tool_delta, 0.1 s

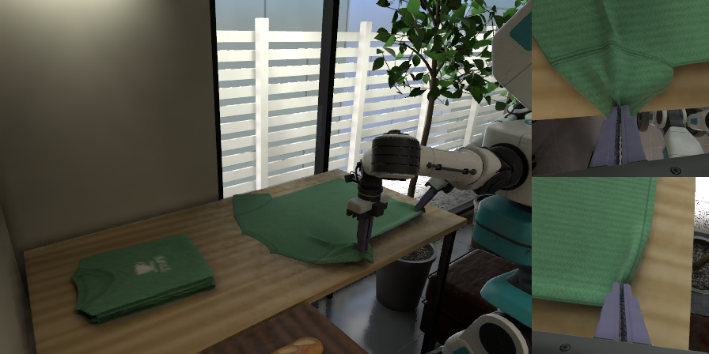R 606 620 1303, -29 88 37, 78 0 62, 4. L 292 591 954, -1 100 1, 78 0 62, 4. Base. Camera 658, 0 36 93, 100 0 0

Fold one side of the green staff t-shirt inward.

R511500495500498500497 L514499479500501500498
